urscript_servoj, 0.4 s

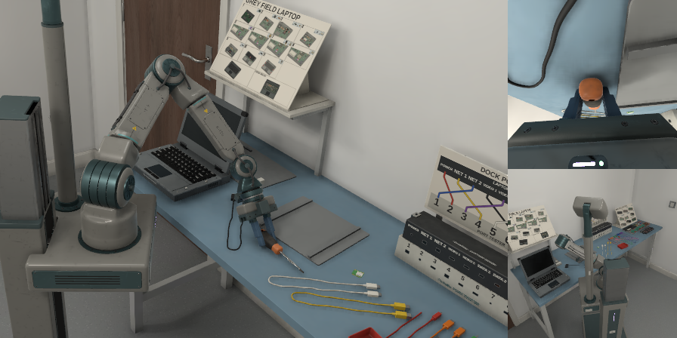R joints -73 58 -56 123 20 18 72, 499 77 16, 33 -52 -79, 84 54 0, 31. Torso joints 491. Base. Camera 261 -1289 1013, 11 87 -48, 99 -9 8
servoj([-1.2688, 1.0073, -0.9716, 2.1463, 0.3576, 0.3086, 1.2578])
rq_move(182)
set_torso([0.491])
set_base([0.000, 0.000, 0.0000])

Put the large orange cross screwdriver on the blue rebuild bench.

servoj([-1.2825, 0.9740, -1.0001, 2.1528, 0.3421, 0.3323, 1.2460])
rq_move(205)
set_base([0.000, 0.000, 0.0004])
